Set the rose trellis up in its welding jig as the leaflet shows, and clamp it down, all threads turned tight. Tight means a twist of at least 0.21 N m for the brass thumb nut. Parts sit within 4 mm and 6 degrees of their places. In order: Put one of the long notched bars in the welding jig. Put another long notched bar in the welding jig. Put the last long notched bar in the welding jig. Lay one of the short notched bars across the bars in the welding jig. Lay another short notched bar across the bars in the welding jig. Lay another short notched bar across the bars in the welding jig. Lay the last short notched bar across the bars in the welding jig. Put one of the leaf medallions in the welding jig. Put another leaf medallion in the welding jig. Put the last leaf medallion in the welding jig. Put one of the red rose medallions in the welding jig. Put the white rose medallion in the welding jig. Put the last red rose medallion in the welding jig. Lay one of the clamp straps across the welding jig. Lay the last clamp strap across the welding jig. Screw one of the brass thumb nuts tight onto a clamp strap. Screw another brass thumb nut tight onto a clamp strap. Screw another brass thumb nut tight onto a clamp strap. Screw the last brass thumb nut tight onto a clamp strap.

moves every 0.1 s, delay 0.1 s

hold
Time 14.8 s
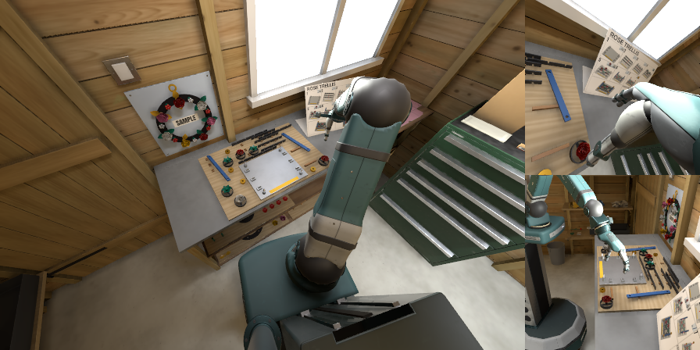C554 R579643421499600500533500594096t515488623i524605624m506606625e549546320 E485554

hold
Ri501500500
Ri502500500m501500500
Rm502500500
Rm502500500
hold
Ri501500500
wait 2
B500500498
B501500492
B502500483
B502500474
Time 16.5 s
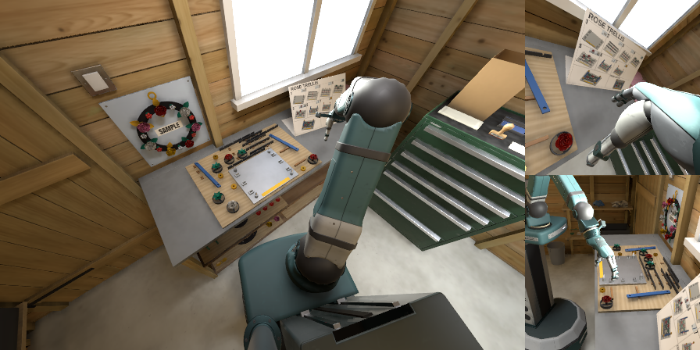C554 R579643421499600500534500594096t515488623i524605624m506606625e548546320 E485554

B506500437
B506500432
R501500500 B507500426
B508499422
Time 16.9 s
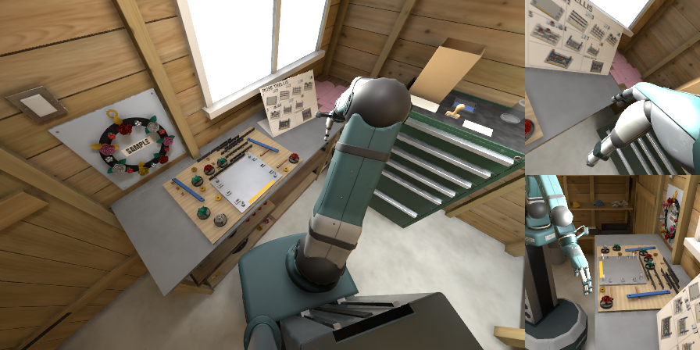C554 R579643421499600500534500594096t515488623i524605624m506606625e547546320 E485554

B508499418
B508499416
B508499414
B508499413
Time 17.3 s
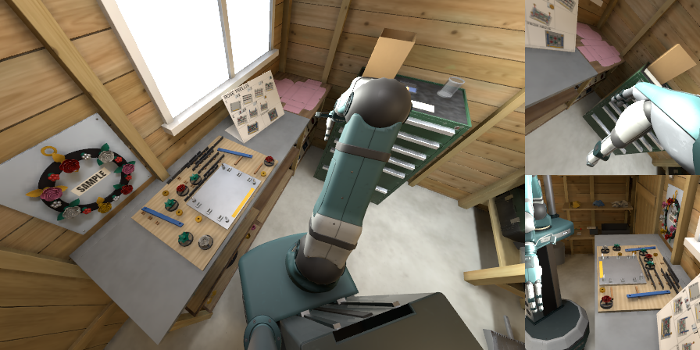C554 R580643421499600500534500594096t515488623i524605624m506606625e547546320 E485554

B508499412
B509499413
B509499414
B508499417
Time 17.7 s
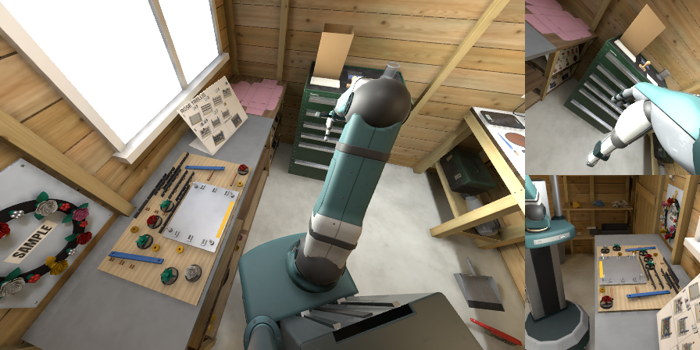C554 R579643421499600500534500594096t515488623i524605624m506606625e547546320 E485554

B507499420
B507499424
B507499428
B506499433
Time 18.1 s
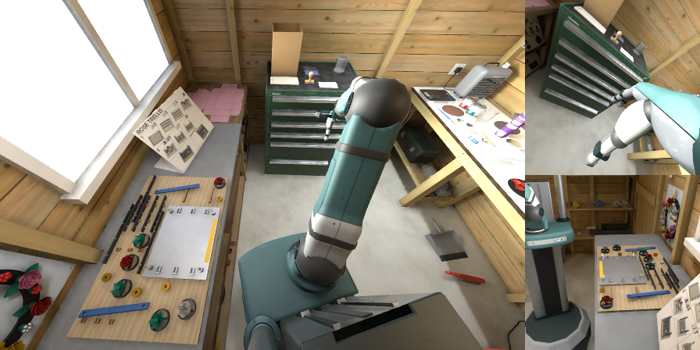C554 R579643421499600500534500594096t515488623i524605624m506606625e547546320 E485554

B506499439
B505500446
R500500500 B504500454
R499500500 B503500461
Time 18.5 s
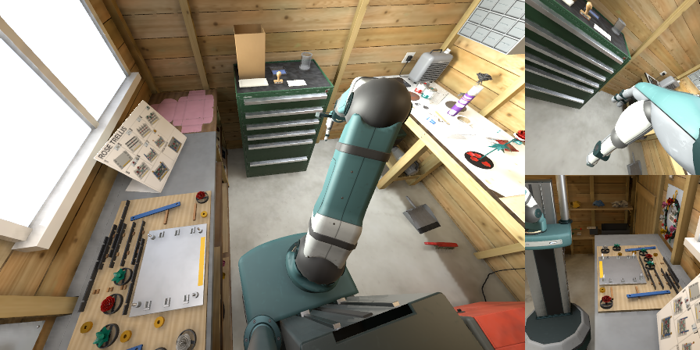C554 R579643421499600500534500594096t515488623i524605624m506606625e548546320 E485554

B503500468
B502500477
B501500486
R499500500 B501500494
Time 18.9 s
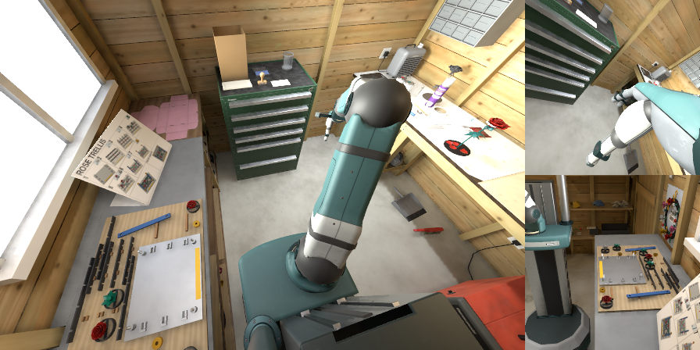C554 R579643421499600500534500594096t515488623i524605624m506606625e548546320 E485554

hold
hold
hold
hold
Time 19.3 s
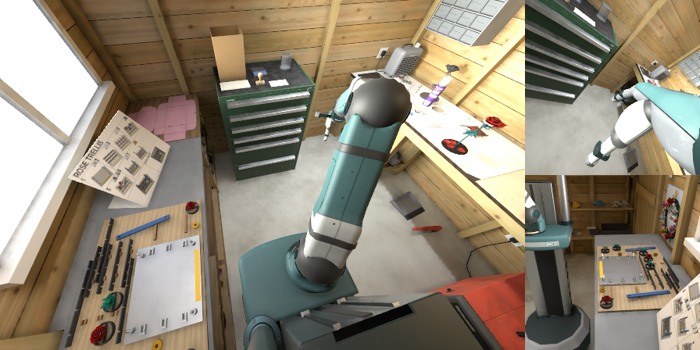C554 R579643421499600500533500594096t515488623i524605624m506606625e549546320 E485554

E507501
E526503
E556506
E589510
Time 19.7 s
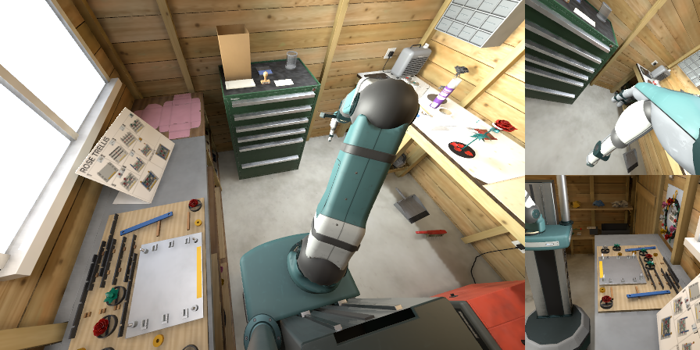C554 R588643417499600500538500592096t515488623i524605624m506606625e553546318 E488555

E620513
E644516
E657518
E660518
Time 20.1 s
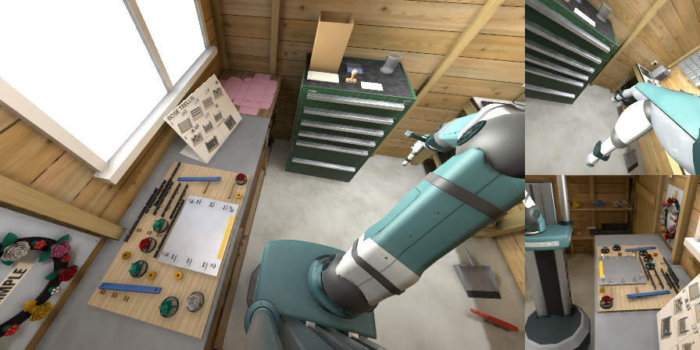C557 R664642354499600501577500564096t515488623i524605624m506606625e587545283 E516558

E653517
E634515
E607512
E572508
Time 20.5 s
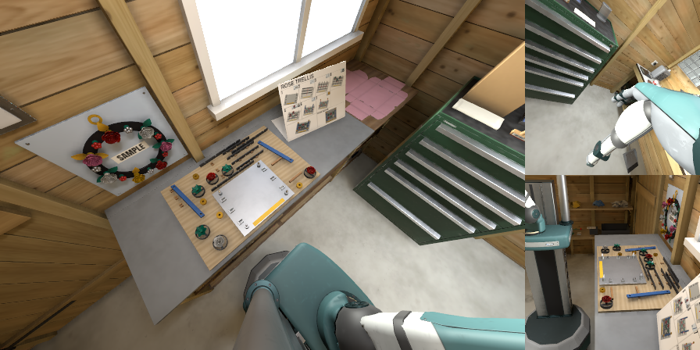C561 R703641235500600501600500506096t515488623i524605624m506606625e599544223 E552562

hold
hold
hold
hold
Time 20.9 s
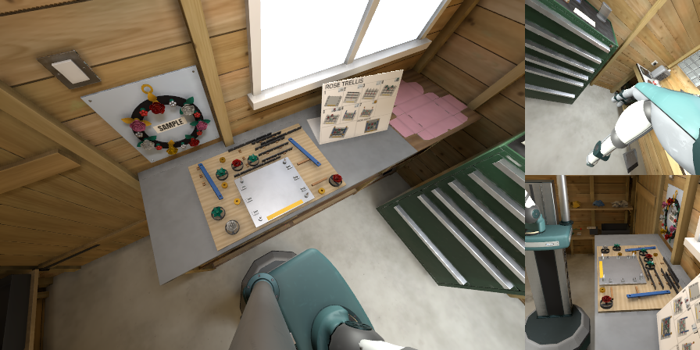C562 R700641197500600501599500488096t515488623i524605624m506606625e595544205 E563563

hold
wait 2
R499500515500497500500t500511501i500485501m500488500
R498500531500494500500
R498500547500491500500t500513501i500487500m500488500
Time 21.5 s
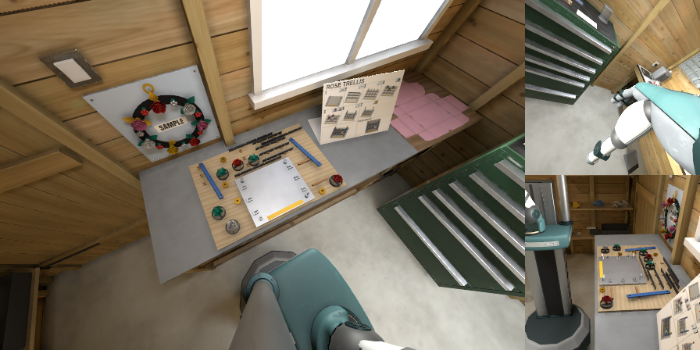C562 R699641200500600501600500490090t515493624i524597626m506600625e594543205 E563563

R497500555500490500500t500512500i500490500m500488500
R496500559500489500500t500512500i500488500m500488500
R496500560500488500500t500512500i500488500m500488500
R495500561500488500500t500511500i500489500m500488500
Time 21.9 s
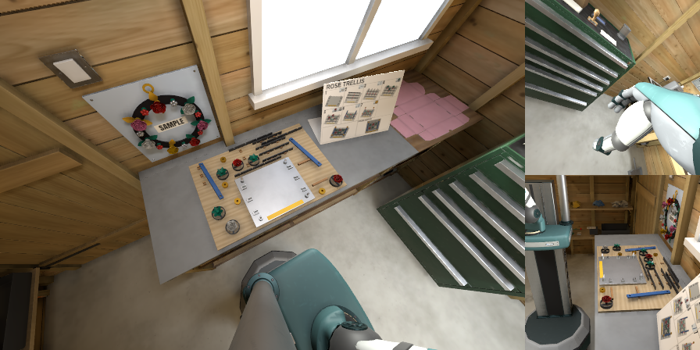C562 R698641222500600500600500505060t515508624i524582626m506585625e594543211 E563563

R492500561500488500500t500511500i500488500m500488500
R489500561500489500500t500510500i500488500m500488500
R486500561500489500500t500510500i500487500m500488500
R483500560500489500500t500510500m500488500
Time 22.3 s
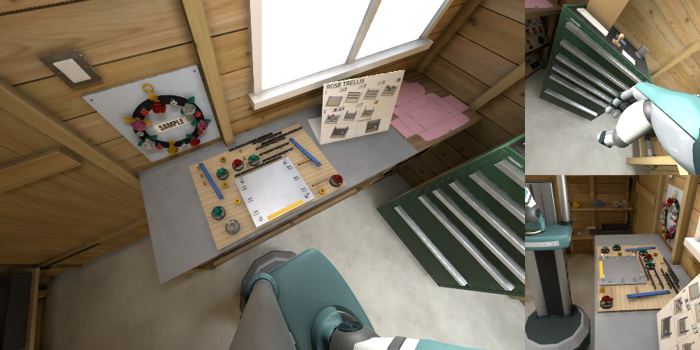C562 R695641246500600500598500521034t515520625i524568626m506571626e593543219 E563563

R481500559500489500500t500510500i500494500m500492500
R479500558500489500500t500510500i500496500m500494500
R478500558500488500500t500504499i499496499m500497499
R476500557500488500500t501515495i498490497m500490496
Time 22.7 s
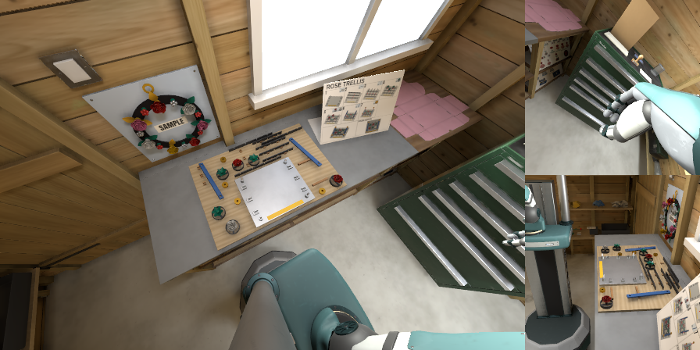C562 R687641269500600499593500537013t515532625i524560626m506561626e591543227 E563563

R474500556500489500500t500505499i500497499m500497499
R471500554500489500500t501514496i499494498m500494498
R468500553500489500500t499495502i501505501m500504502
R465500552500489500500
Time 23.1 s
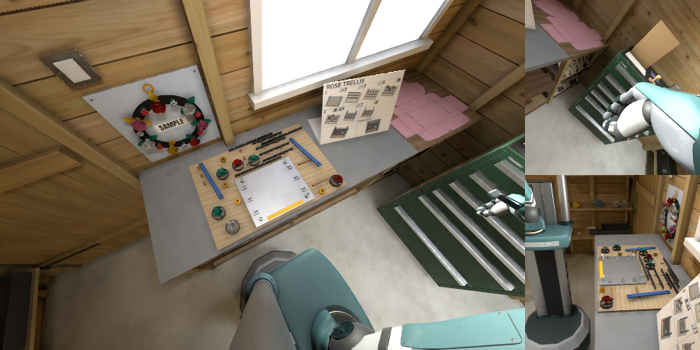C562 R677641291501600499586500552000t516542622i523553624m506555623e588543234 E563563

R464500550500489500500i501505502
R463499549500488500500
R461499548500488500500
R459500547500489500500
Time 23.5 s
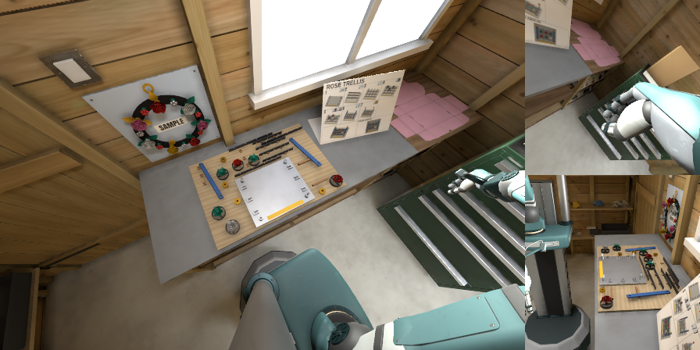C562 R663641311501600498576500565008t515535624i524559626m506559625e584543241 E563563

R458500545501489500500
R456500542500489500500
R453500540500489500500
R451500538500489500500
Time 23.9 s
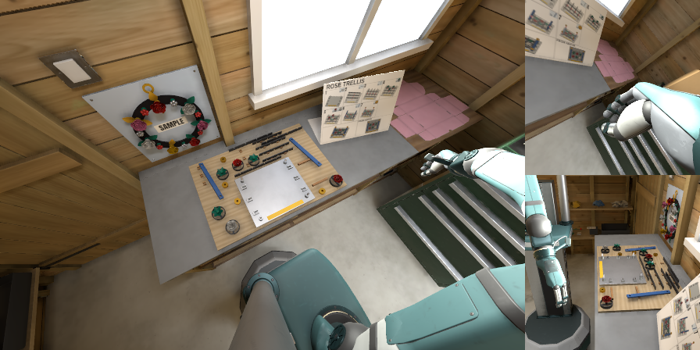C562 R646641328501600498564501576009t515535624i524559626m506559625e579544247 E563563

R450500537500489500500
R450499535500488500500
R449500534500488500500
R447500532501489500500
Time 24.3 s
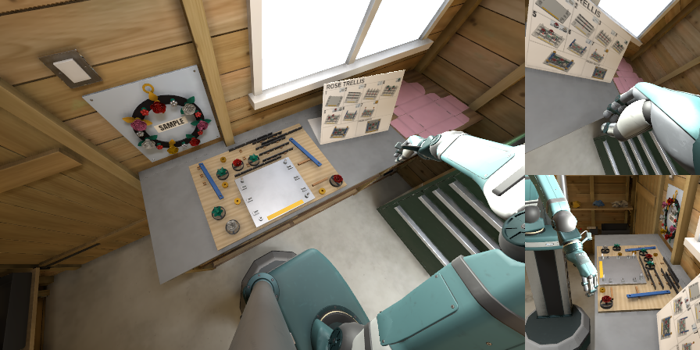C562 R626641343502600498551500586009t515535624i524559626m506559625e573544252 E563563

R445500529501489500500
R444499526500489500500
R443500523500488500500
R442500522500488500500
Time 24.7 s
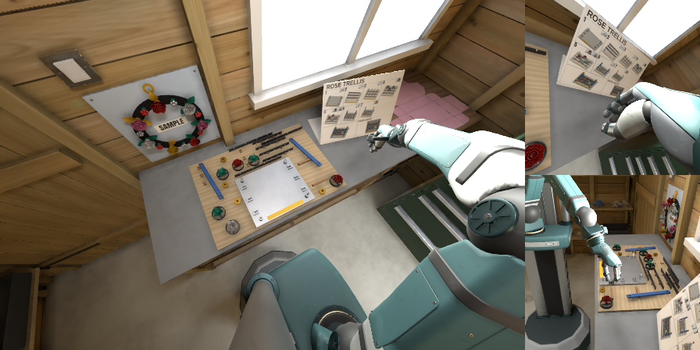C562 R604641354503600499536500593009t515535624i524559626m506559625e566544256 E563563

R442500520500489500500
R441502518500489500500
R440504516500489500500
R440506513500489500500
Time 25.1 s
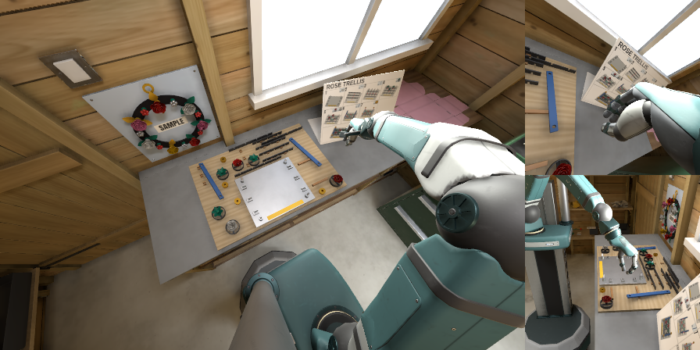C562 R581641362504600499521500598009t515535624i524559626m506559625e558544259 E563563

R440508510500489500500
R440512507500489500500
R440514505500489500500
R440514504500489500500
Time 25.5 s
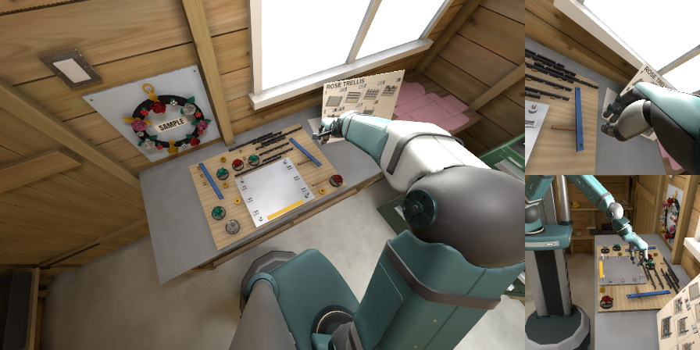C562 R558645366504600499505500600009t515535624i524559626m506559625e551545262 E563563

R440514502501489500500
R440515499501489500500
R440516497500489500500
R441515495500489500500
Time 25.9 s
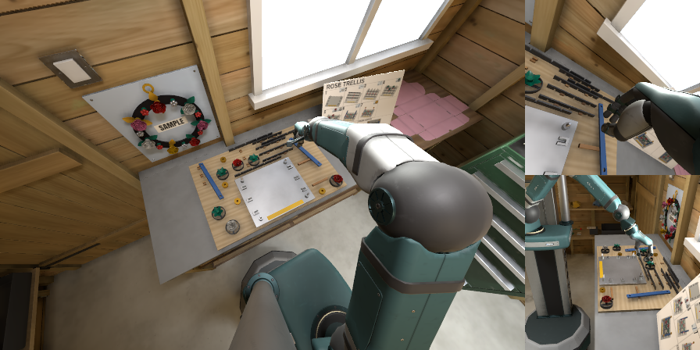C562 R534651366505600501489500599009t515535624i524559626m506559625e543547266 E563563

R441515493500489500500
R441515489500489500500
R442515487500490500500
R442515485500490500500
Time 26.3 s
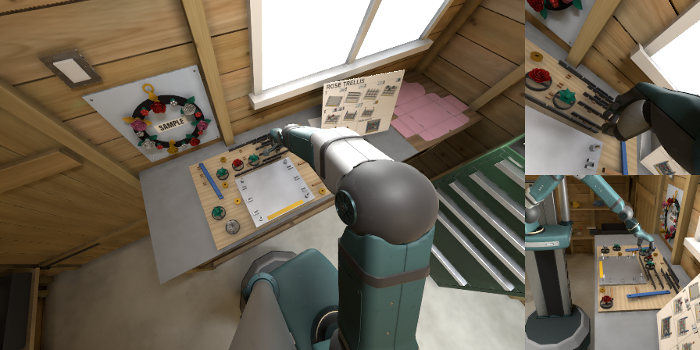C562 R510658363505600501473500596009t515535624i524559626m506559625e534550268 E563563

R443515485500489500500
R445517486501490500500
R451521487501491500500
R466529490500494500500
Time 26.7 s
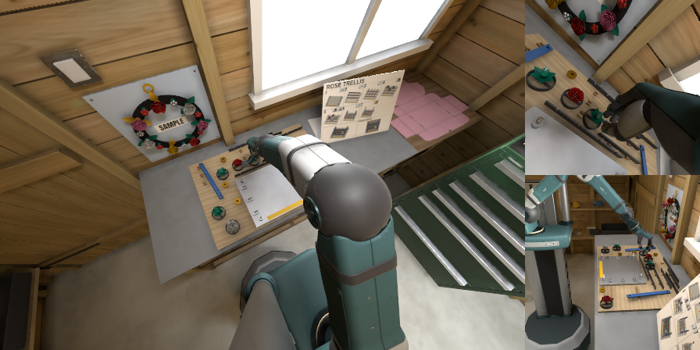C562 R488665358505600502459500591009t515535624i524559626m506559625e524554269 E563563

R482536494500497500500
R493536498
R497530499
R499517499
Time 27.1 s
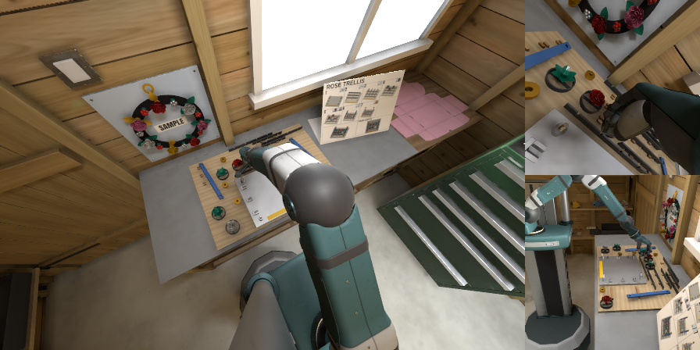C563 R482678356505600502455500589009t515535624i524559626m506559625e518561273 E563563

R500506499
hold
hold
R500500500500500500500
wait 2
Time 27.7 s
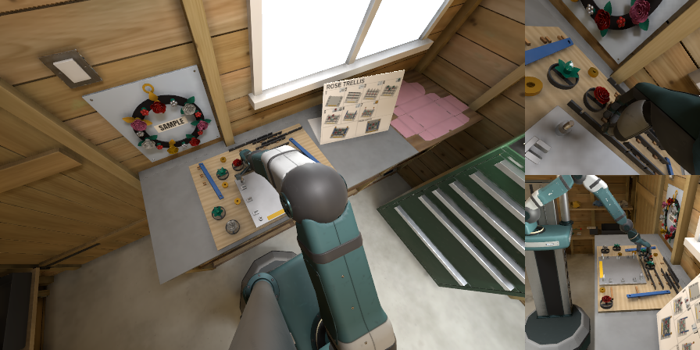C562 R481681356505600502455500590009t515535624i524559626m506559625e518564275 E563563

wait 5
R499507498500501501500
R498514496
R498517496
R499514498
R500508499
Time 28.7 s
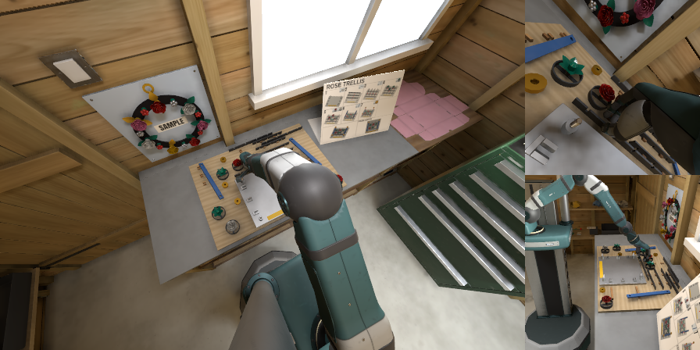C563 R481686355504600502456500590009t515535624i524559626m506559625e517566276 E563563

R500503500
Rt500499501
Rt500503500i500494499m500495500
hold
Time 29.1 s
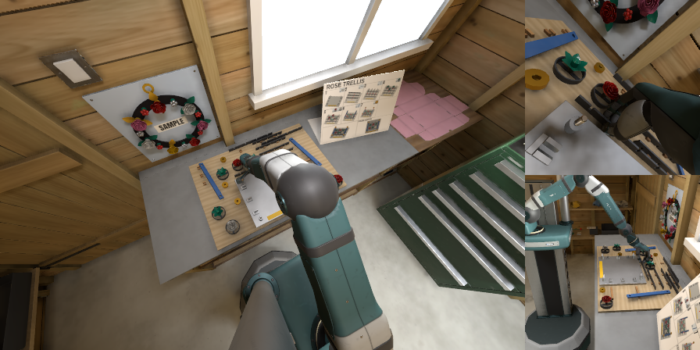C562 R481688355504600502456500590008t515536624i524559626m506559625e516568277 E563563

Rt500504500i500494500
Rt500502500i500495500m500495500
Rt501504499i499499499m500498499
Rt501510496i498496497m500496497
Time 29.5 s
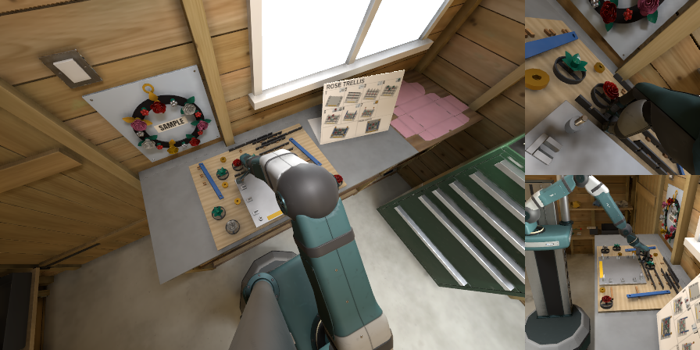C562 R481688355504600502456500590001t515537625i525553626m506554626e516568277 E563563

Rt502516494i498495497m500495496
Rt502514495
Ri499493498m499493497
hold
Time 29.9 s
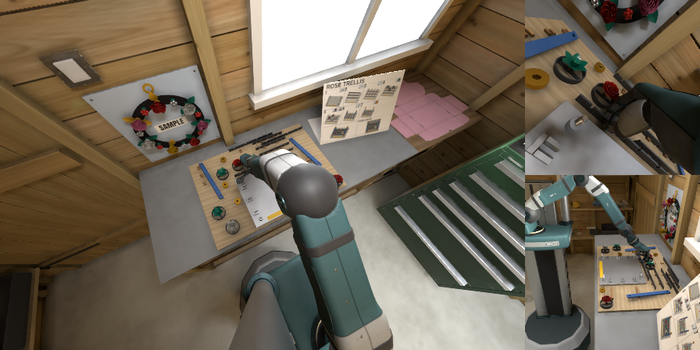C562 R481688355504600502456500590000t515540624i524554625m507554625e516568277 E563563

Rt501513495
Ri498493497
hold
hold
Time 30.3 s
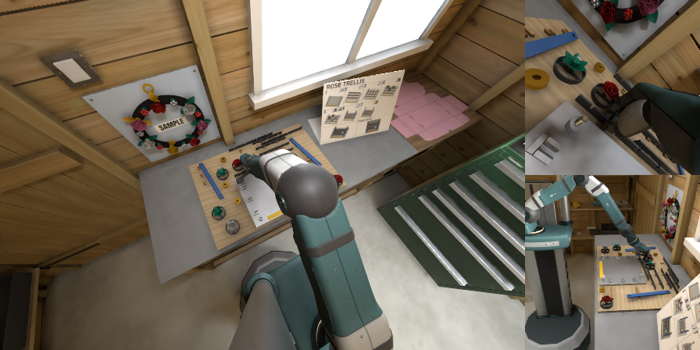C562 R481688355504600502456500590000t515539624i524553625m506553625e516568277 E563563

hold
hold
R501499500
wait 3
R500492500
R499485499
R492484496499500501500
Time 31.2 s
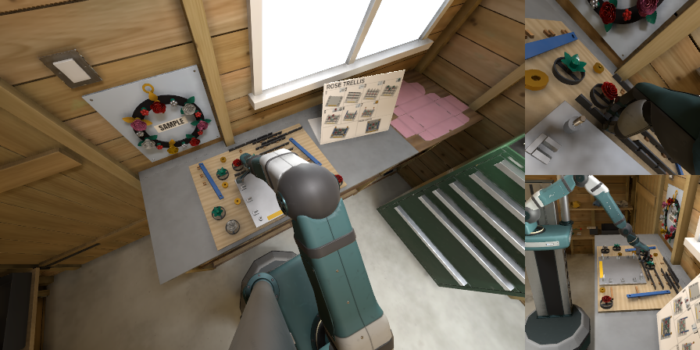C563 R481686355504600502456500590000t515539624i524553625m506554625e517567277 E563563

R485490492499500502500
R478494489498500503500
R475497487498500503500
R475499486498500503500
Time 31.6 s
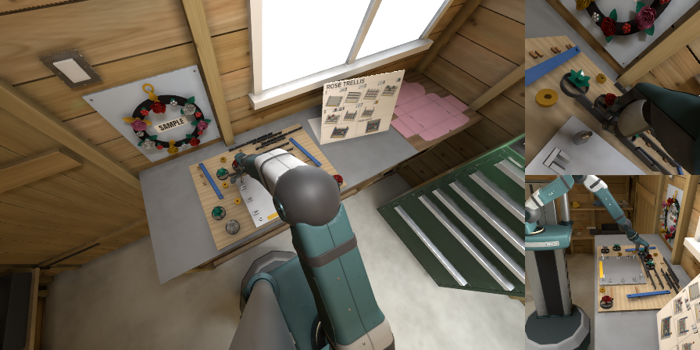C563 R474683351501600500456500590000t515539624i524553625m506554625e515564274 E563563

R477501487499500503500
R483505491499500503500
R491510495
R497513498
